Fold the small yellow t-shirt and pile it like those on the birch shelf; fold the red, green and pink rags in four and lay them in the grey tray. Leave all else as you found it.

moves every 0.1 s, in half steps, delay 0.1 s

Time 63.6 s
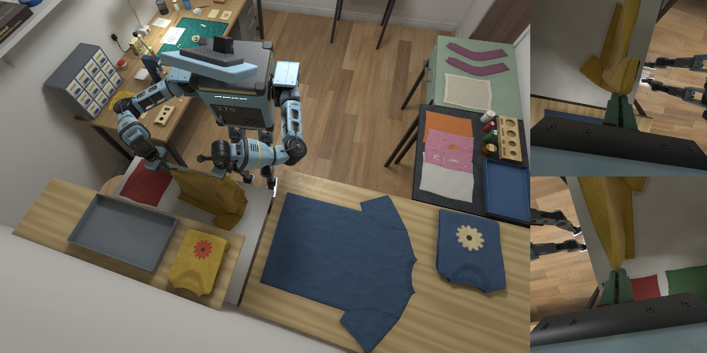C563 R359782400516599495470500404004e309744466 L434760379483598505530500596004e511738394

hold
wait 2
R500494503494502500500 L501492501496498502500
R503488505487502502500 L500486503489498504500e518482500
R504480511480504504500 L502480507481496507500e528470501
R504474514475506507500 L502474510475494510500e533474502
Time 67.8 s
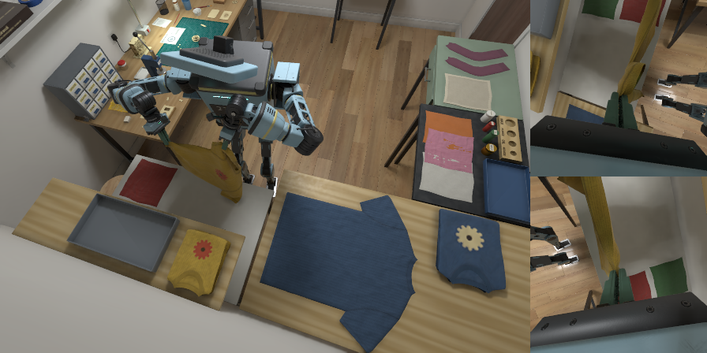C563 R366751423517593467466474410004e302732486 L441729400462591483521526594004e527719397

R514462542521494489500 L514462542523508501500
R514460539518494489500 L515458540523506501500
R514464536518496489500 L514464536521506500500
R511466533515496492500 L512468532518506500500e504482504
R506476524512496495500 L509476524514504502500e513480506
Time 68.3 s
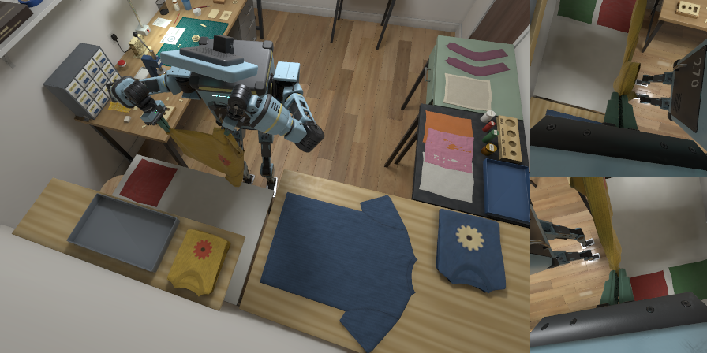C563 R369741434527595483468492405004e303729483 L445720411461592504527507596004e527716398

R505484515508498497500 L505484515510502501500e513482506
L502492507e507488504
R500498503501500499500
hold
hold
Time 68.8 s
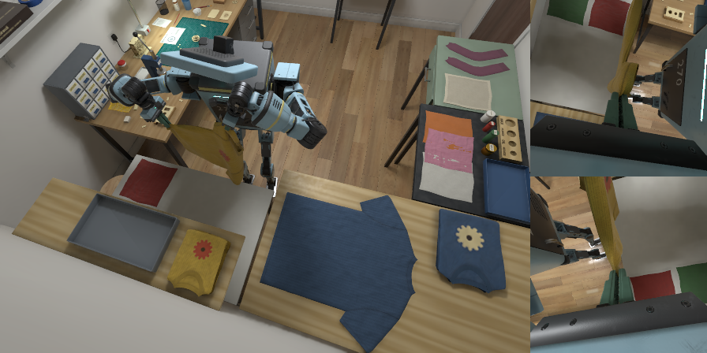C563 R370739436529595487469497405004e303729483 L445717413461591508528503596004e529713399

hold
hold
hold
hold
hold
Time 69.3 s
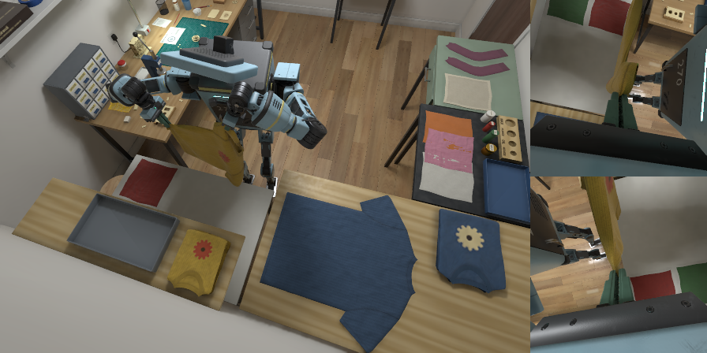C563 R370739436529595487469497405004e303729483 L445717413461592508528503596004e529713399

L501500501
hold
hold
hold
hold
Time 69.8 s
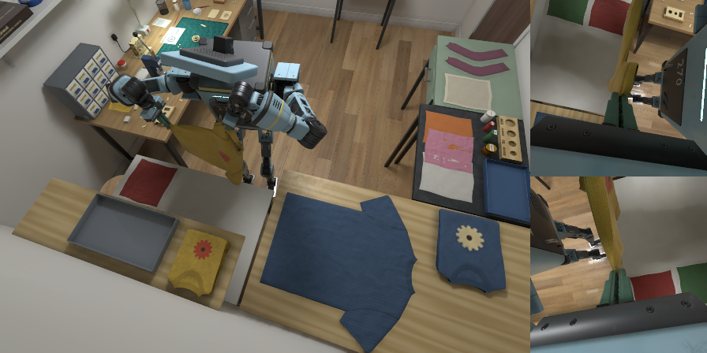C563 R370739436529595487469497405004e303729483 L446717413461592508528503596004e529713399

hold
hold
hold
hold
hold
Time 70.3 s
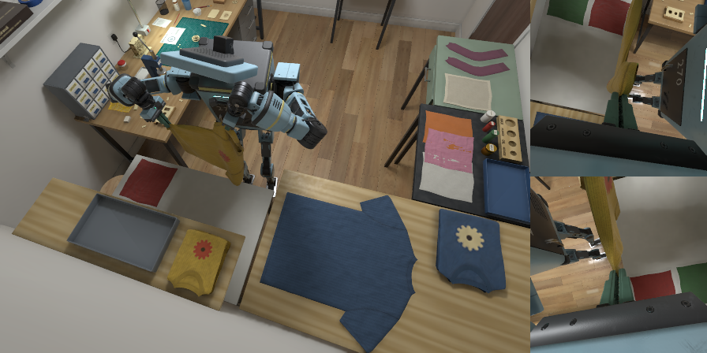C563 R370739436529595487469497405004e303729483 L446717413461592508528503596004e529713399

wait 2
R497506492499500501500 L497506492499500501500
R495514482497500503500 L495514482496498502500
R493524472493502505500 L493524472493496499500
R489530464490504505500 L489528464490496499500
R486534461489504506500 L486534461489496501500
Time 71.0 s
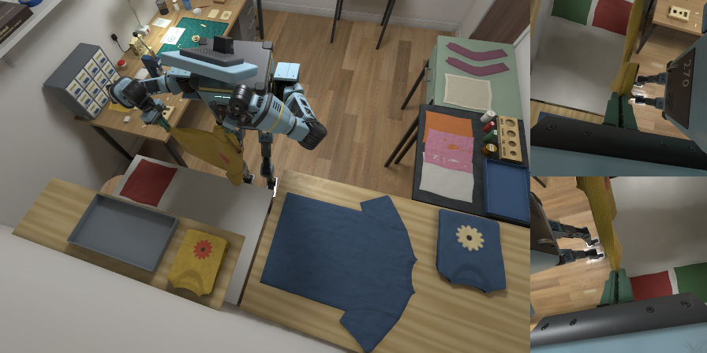C563 R369743431526595484468493405004e303731482 L444721408460592504526507596004e529715398

R486536458488504508500 L486538458486494501500
R486538458488504508500 L487538457486494501500
R486540458489504506500 L487538457487496499500
R486540458492504506500 L486540458489496498500
R486540458492502506500 L486540461489496498500
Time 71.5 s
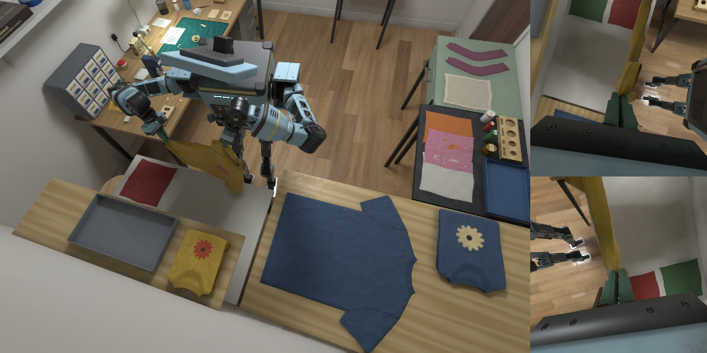C563 R366752421520594474466482408004e303734482 L441730398461592493523517596004e529720397

R488540460491502508500 L486540461487496499500
R488542463491504508500 L489542461487496499500
R488542463491504508500 L489542461490498499500
R488542463491502508500e501510499 L489542461490498499500
R488540460489502506500 L486540461489496498500
